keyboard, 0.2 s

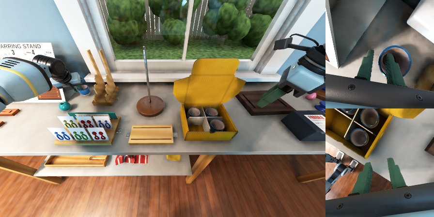R 323 230 261, -17 97 16, 70 0 72, 30. L -496 378 524, -18 88 44, 92 0 38, 24. Base. Head 0 46. Camera 423, 0 72 70, 100 0 0

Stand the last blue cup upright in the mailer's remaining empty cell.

L> f1
